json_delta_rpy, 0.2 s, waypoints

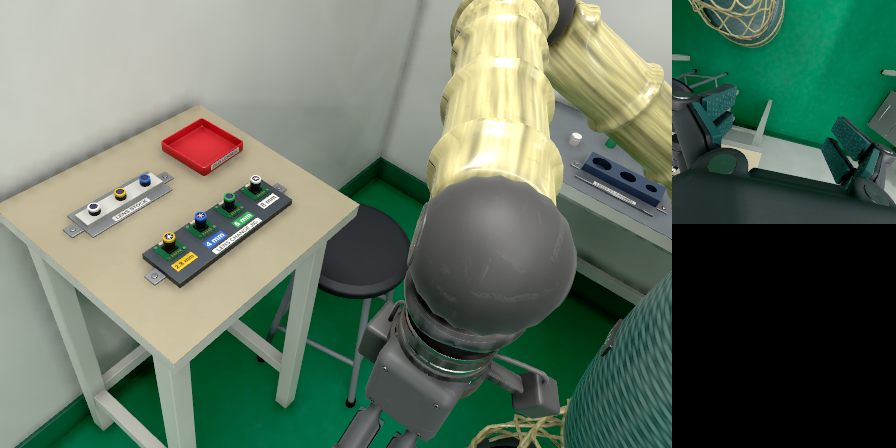R 362 398 1039, 0 0 -100, 0 100 0, 112. Base. Camera 340 625 1480, 33 -63 -71, -80 -59 15

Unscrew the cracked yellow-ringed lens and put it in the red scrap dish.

{"arm": {"position": {"x": 0.0, "y": 0.0, "z": -0.1}}, "base": {"forward": 13.3, "left": 0.0, "turn_left": 0.0}}
